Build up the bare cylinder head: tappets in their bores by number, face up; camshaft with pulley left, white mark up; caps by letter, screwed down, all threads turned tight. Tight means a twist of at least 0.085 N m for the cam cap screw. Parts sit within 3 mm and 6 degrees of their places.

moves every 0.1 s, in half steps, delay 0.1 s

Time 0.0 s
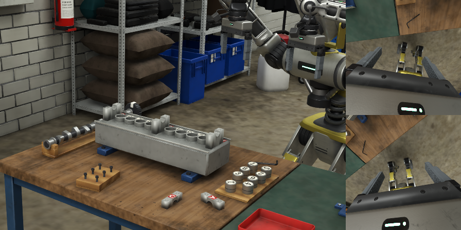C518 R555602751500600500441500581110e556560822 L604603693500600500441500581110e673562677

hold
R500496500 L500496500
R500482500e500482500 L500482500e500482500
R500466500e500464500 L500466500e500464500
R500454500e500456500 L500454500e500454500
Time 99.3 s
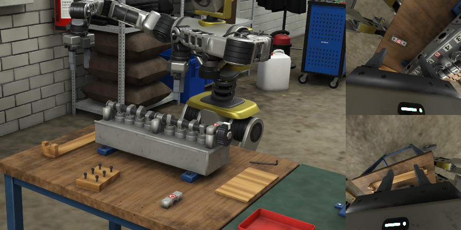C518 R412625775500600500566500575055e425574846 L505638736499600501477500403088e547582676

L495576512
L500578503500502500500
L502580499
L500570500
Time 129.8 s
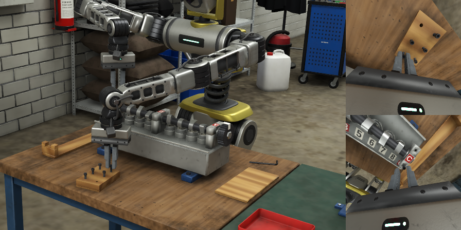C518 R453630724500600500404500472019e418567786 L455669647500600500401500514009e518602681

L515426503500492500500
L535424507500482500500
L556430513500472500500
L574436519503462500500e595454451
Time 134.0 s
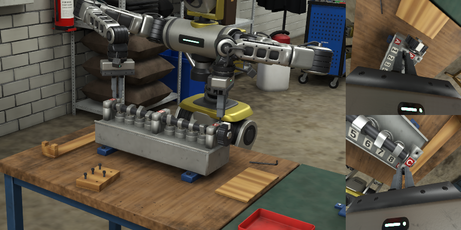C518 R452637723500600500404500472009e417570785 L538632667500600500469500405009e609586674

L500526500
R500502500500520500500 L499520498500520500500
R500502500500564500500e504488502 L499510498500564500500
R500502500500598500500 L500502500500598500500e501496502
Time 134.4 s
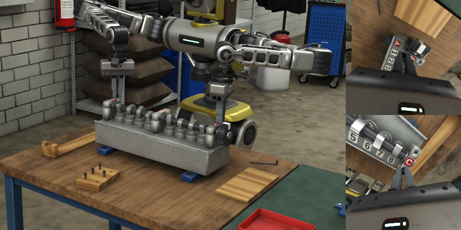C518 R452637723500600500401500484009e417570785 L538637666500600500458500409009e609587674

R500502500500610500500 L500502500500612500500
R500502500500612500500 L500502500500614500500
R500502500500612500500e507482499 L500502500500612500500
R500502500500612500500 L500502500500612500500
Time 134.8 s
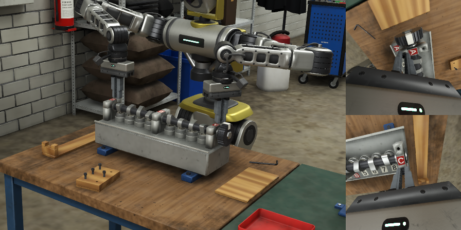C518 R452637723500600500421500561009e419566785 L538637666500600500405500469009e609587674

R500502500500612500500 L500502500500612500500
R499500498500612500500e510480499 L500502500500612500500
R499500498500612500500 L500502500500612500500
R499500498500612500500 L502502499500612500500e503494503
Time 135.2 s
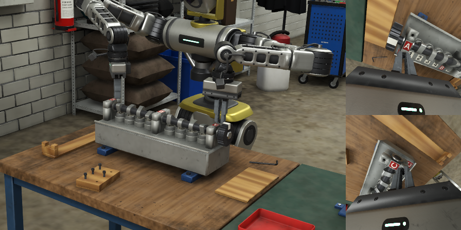C518 R452637723501600500502500600009e421561785 L538637666500600500419500558009e609588674

R500500500500612503500 L502502499500612500500
R500500500500614503500e516472497 L502502499500612500500
R500500500500612500500 L502502499499612498500
R500500500500612500500 L502502499499612498500
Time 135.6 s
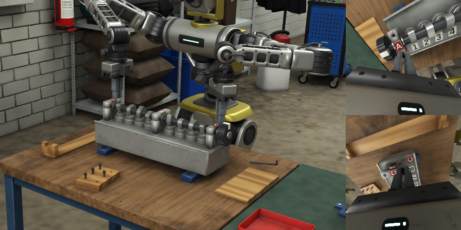C518 R452637723500600500568500573009e423557784 L538637666499600500478500598009e609587674

R499500498500612500500e520472496 L502500499500612500500
R502500499500612500500 L502500499500612500500
R500500500500612500500 L502500499499612498500
R499500498500612500500e510488497 L502500499499612498500
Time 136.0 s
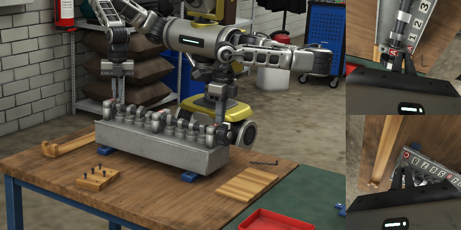C518 R452637723500600500599500488009e428550784 L538637667500600500566500575009e609588674

R499500498500612503500e504494499 L502500499500612500500
R499500498500612503500e502498499 L502500499500612500500
R499500498500612500500e497502500 L502500499500612500500
R499500498500612500500e500498500 L502500499498612501500
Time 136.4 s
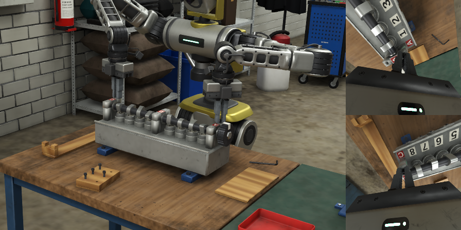C518 R452637723500600500566500425009e429550783 L538637667500600501599500512009e609588674

R499500498500612500500e502498499 L502500499498612501500
R500500500498592501510e500500503 L502500499500590500510
R500500500500548500506 L502500499499548498506
hold
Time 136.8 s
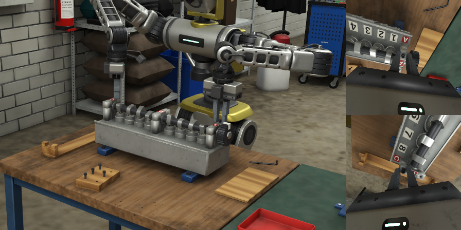C518 R452637723500600500501500400018e428550783 L538637666500600500583500445019e609588674

hold
hold
R500498500 L498498501
R500498500500480500500 L500496500500480500500
R500498500500440500500 L500498500500438500500
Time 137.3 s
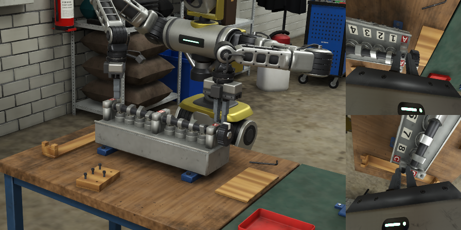C518 R452636723500600500505500400015e428550784 L538636666500600500585500447015e609588674

R500500500500408500500 L500500500501406502500
R500500500500396500500 L499500498500396500500e501494502
R500500500500396500500 L500500500500394500500
R500500500500396500500 L500500500500394500500
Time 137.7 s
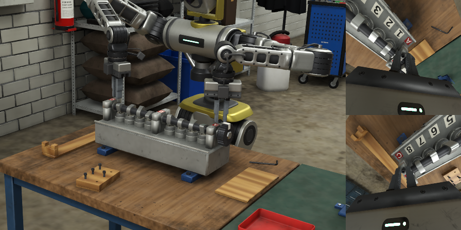C518 R452636723500600500562500422015e425554784 L538636666500600500600500508015e609588674

R500500500500394500500e488518502 L500502500500394500500
R500500500500394500500 L500500500500394500500
R500500500500394500500 L500500500500394500500
R500502500499396498500 L500500500500394500500
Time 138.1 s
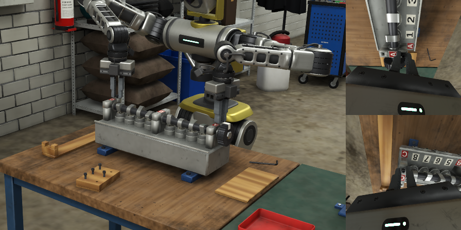C518 R452636723499600500600501499015e421560785 L538636666500600500557500582015e609588674

R500502500499396498500e491516502 L500500500500394500500
R500500500500394500500 L500500500500394500500
R502498499500394500500 L500500500501394502500
R500500500500396500500 L500500500501394502500e500494503
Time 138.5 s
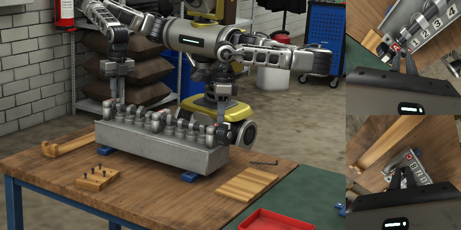C518 R452636723500600500578500562015e420563785 L538636666500600500491500600015e609588674

R500500500500396500500 L500500500500392500500
R501500502500394500500 L500500500500392500500
R500502500500394500500e496512498 L500502500500394500500
R500502500500396500500 L500500500500394500500
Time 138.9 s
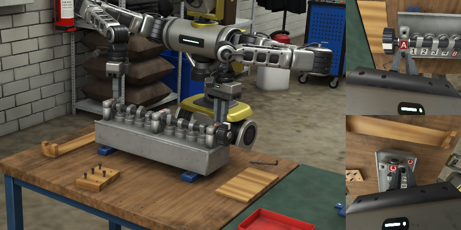C518 R452636723500600499512500599015e418568785 L538636666500600500423500563015e609587674

R500500500500396500500 L500500500500394500500
R500500500500394500500 L500500500500394500500
R500500500500394500500e499510498 L500500500500394500500
R500500500500396500500 L500500500500394500500
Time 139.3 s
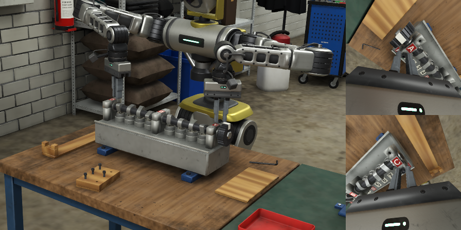C518 R452636723500600499438501579015e417571785 L538636666500600500401500490015e609587674

R500498500500396500500 L500498500500394500500e501492502
R500500500500394500500 L500500500501394502500
R500502500500394500500 L500500500500394500500
R500500500501394502500e499510496 L500502500500394500500
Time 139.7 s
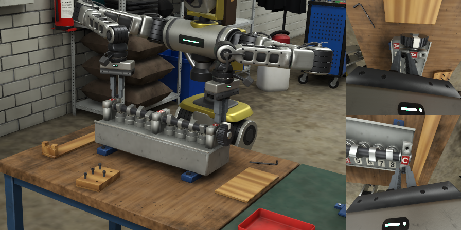C518 R452636723500600500401500512015e416573785 L538636666500600500437500422015e609586674

R500500500501414502500 L500500500498414501500
R500500500500456500500 L500500500500454500500
R500500500
hold
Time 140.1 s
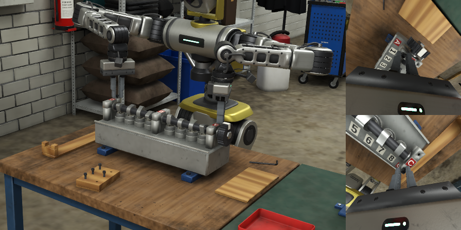C518 R452636723500600500407500464015e416575785 L538636666500600500482500402015e609587674

R500500500500500500500
hold
R500500500
R500500500500500500485 L500500500500500500485
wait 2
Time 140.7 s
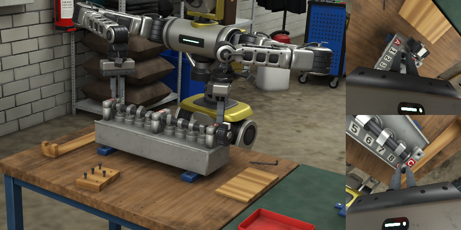C518 R452636723500600500407500464009e416575785 L538636666500600500482500402015e609587674

hold
hold
hold
hold
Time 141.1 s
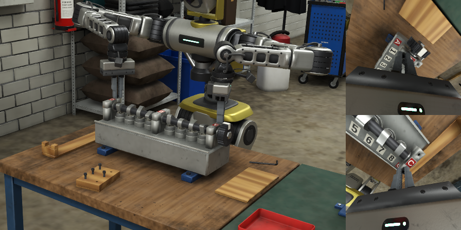C518 R452636723500600500407500464009e416575785 L538636666500600500482500402008e609587674

hold
R500500500500522500500 L500500500498522501500
R500500500500564500500 L500500500498564501500
R500500500500598500500e506484498 L500500500500598500500
R500500500500610500500 L500500500500610500500
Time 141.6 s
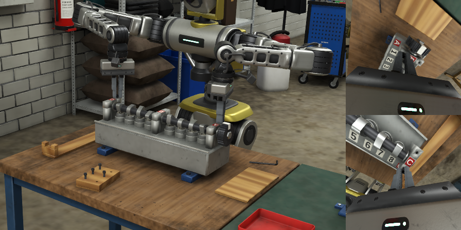C518 R452636723500600500401500485009e416575785 L538636666500600500461500408008e609587674

R500500500500612500500 L500500500500612500500
R500500500500612500500 L500500500500612500500
R500500500500612500500e506480500 L500500500500612500500
R500500500500612500500 L500500500500612500500
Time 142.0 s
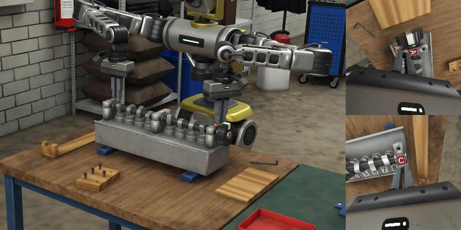C518 R452636723500600500422500562009e417572785 L538636666500600500406500466008e609588674

R500500500500612500500 L500500500500614500500e498492501
R502500499500612500500 L500498500500614500500
R502500499501612502500 L500498500500612500500
R502500499500612500500e509480498 L500498500500612500500
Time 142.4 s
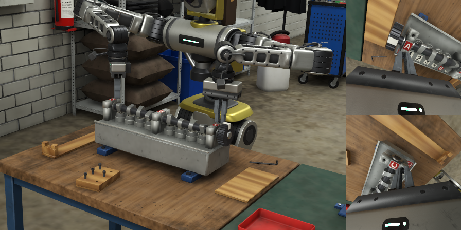C518 R452636723500600500494500600009e418568786 L538636666500600500412500547008e609587674

R502500499500612500500 L502498499500612500500
R502500499500612500500 L502498499500612500500
R500500497500612500500 L502498499500612500500
R500500497500612500500e510478499 L502498499498612501500
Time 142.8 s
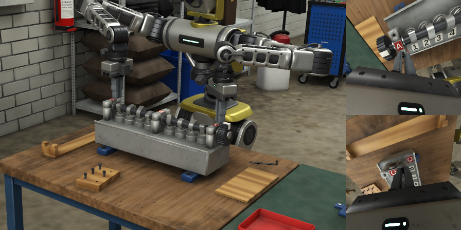C518 R452636724500600500570500572009e419565785 L538636666500600501476499597008e609587674

R500500497498612501500 L502498499498612501500
R500500497498612501500 L502498499499612498500e500496500
R500500497498612501500 L502498499499612498500
R499498498498612501500 L502498499500612500500
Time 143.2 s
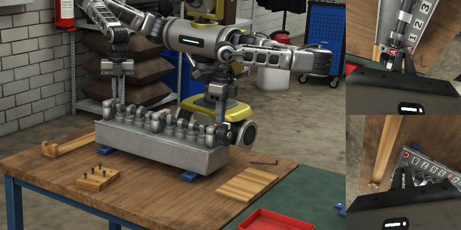C518 R452636724500600500600500497009e421560785 L538637667500600500555500583008e609588674

R499498498500612500500e516474497 L502498499500614500500
R499498498500612500500 L502498499499614498500
R499498498500612503500 L502498499497612500500
R499498498501612502500 L502498499498612501500
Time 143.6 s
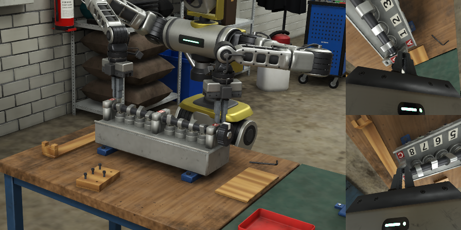C518 R453637724501600500565500424009e424555785 L538637667500600501599500514008e609588674

R499498498501612502500 L502498499500612500500e503492503
R499498498498612501500 L502498499500612500500
R499498498498612501500e512484498 L502498499500612500500
R499498498501612502500 L502498499500612500500
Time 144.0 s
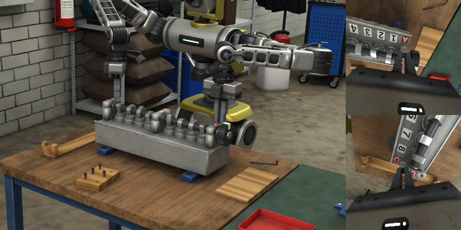C518 R453637723500600500488500401009e428550784 L538637667500600500577500436008e609587674

R499498498501592502510 L502498499500592500510
R499498498500548500507 L502498499500548500507
R499498498500514500500
hold
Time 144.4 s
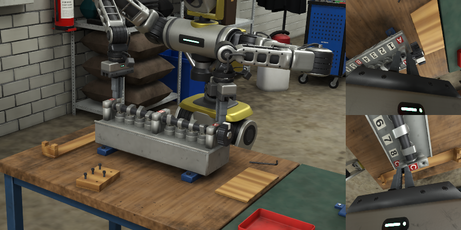C518 R453637723500600500432500427009e431547783 L538636666500600500525500403015e610587674

hold
hold
hold
hold
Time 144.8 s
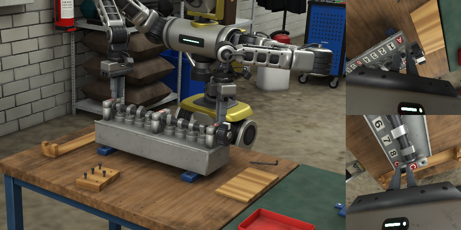C518 R452636723500600500431500427016e431547783 L538636666500600500525500403015e609587674

R501500502500478500500 L498500501500480500500
R501500502500434500500 L498500501500436500500
R500500500500402500500 L500500500500402500500
R498502501500390500500 L502500499500390500500
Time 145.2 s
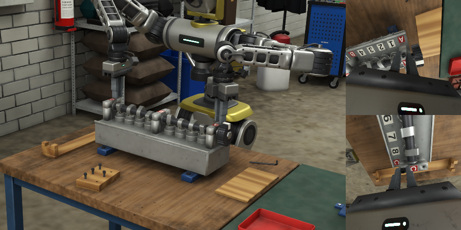C518 R452636723500600500467500406016e428550783 L538636666500600500562500421015e609588674

R500500500500388500500 L500500500500388500500
R500500500500388500500 L500500500500386500500
R500500500500388500500 L500500500500386500500
R500502500500388500500 L500500500500388500500e498494501
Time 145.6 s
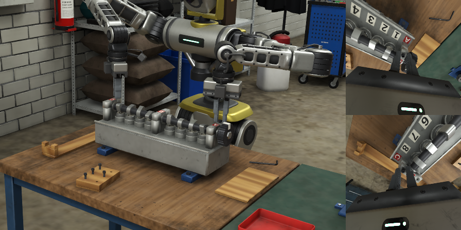C518 R452636723500600500538500407016e424555784 L538636666500600500599500483015e609588674

R500500500500388500500 L500500500500388500500
R500500500502388499500e491518502 L500500500500388500500
R500500500502388499500 L500500500502388499500
R500500500500386500500 L500498500500388500500
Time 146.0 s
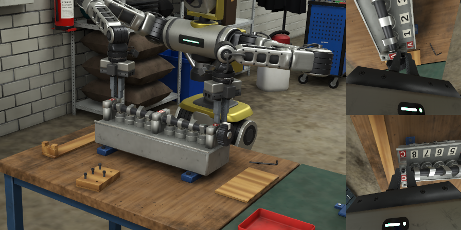C518 R452636723500600500597500476016e421561785 L538636666500600500572500569015e609588674

R500500500499386498500 L500500500500388500500e501494502
R500500500500388500500 L500500500500388500500
R500500500500388500500 L499500498500386500500
R500502500500388500500e494514502 L500502500500386500500
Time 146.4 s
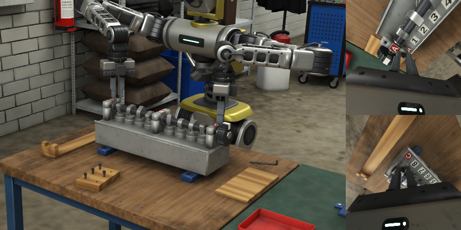C518 R452636723500600500588500547016e419565785 L538636666500600500507500600015e609587674

R500500500500388500500 L500500500500388500500
R500500500500388500500 L500498500501388502500
R500500500502388499500 L500500500501388502500
R500500500502388499500e496512498 L500500500500388500500e501494502
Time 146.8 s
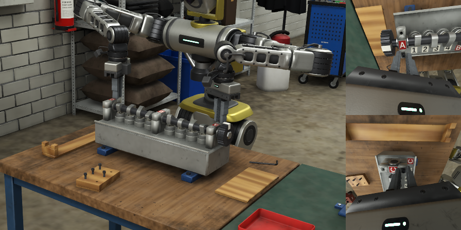C518 R452636723500600500514500599016e417570785 L538636666500600500424500565015e609588674

R500500500500388500500 L500500500500388500500
R500500500499388498500 L500500500500388500500
R500500500500388500500 L500500500500388500500
R500500500500388500500e499508498 L500500500500388500500
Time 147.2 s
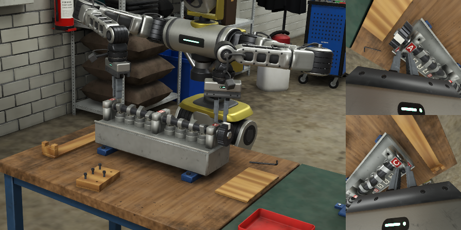C518 R452636723500600500436500577016e416573785 L538636666500600500401500487015e609587674

R501500502500386500500 L500500500500388500500
R502500499500386500500 L500500500500386500500
R500500500500388500500 L500500500500386500500e501494502
R500500500500388500500 L500500500500388500500
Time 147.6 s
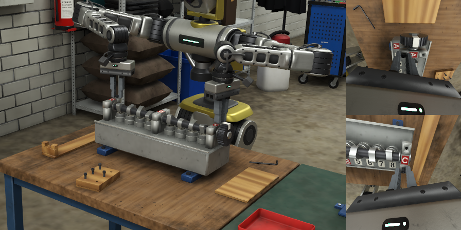C518 R452636723500600500401500514016e416575785 L538636666500600500435500424015e609587674

R500500500500408500500 L500500500500410500500
R500502500500452500500 L500500500500452500500
L500500500
hold
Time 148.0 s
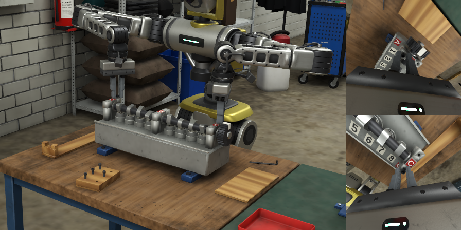C518 R452636723500600500407500463016e415577785 L538636666500600500482500402015e609587674

hold
R500500500500500500485 L500500500500500500485
hold
hold
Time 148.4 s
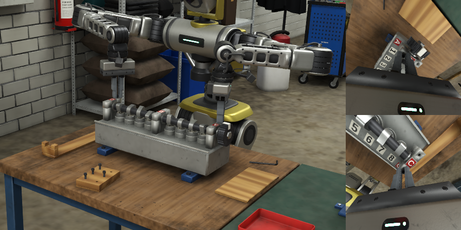C518 R452636723500600500407500463009e415577785 L538636666500600500482500402009e609587674

hold
R500498500500522500500e503490500 L500500500500522500500
R500498500500564500500 L500500500500564500500
R500498500500598500500 L500500500500598500500
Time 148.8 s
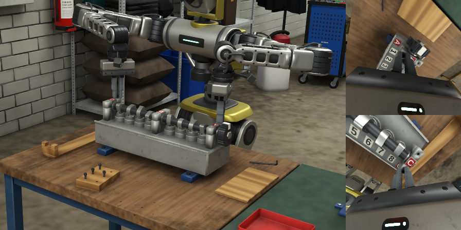C518 R452636723500600500403500474009e416576785 L538636666500600500470500405009e609587674

R500498500500610500500e504486499 L500500500500610500500
R500498500500612500500 L500500500500612500500e501494502
R500498500500612500500 L500500500500612500500
R500498500500612500500 L500500500500614500500
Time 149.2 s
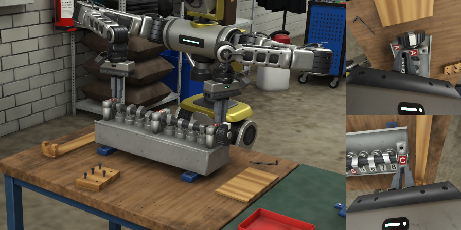C518 R452637723500600500415500552009e416574785 L538636666500600500410500456009e609587674

R500498500500612500500 L500500500500614500500
R500498500500614500500e507482496 L500500500500612500500
R502498499500614500500 L500500500500612500500
R502498499500612500500 L500500500500612500500
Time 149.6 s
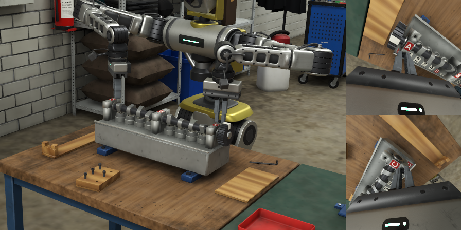C518 R452637723500600500493500600009e417570785 L538636666500600500412500547009e609587674

R502498499500612500500e507482499 L500500500500612500500
R502498499500612500500 L502500499500612500500e501496502
R502498499500612500500 L502500499500612500500
R500498497500612500500 L502500499500612500500
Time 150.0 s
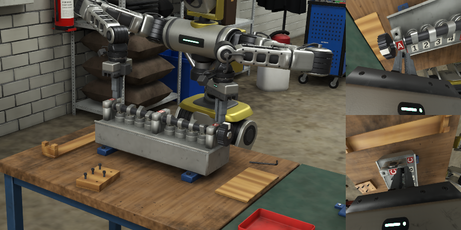C518 R452637724500600500569500573009e418566785 L538636666500600500475500597009e609587674

R500498497500612500500 L502500499500612500500
R500498497500612500500e510478499 L502500499500614500500
R500498497500612500500 L502500499500614500500
R500498497498612501500 L502500499500612500500
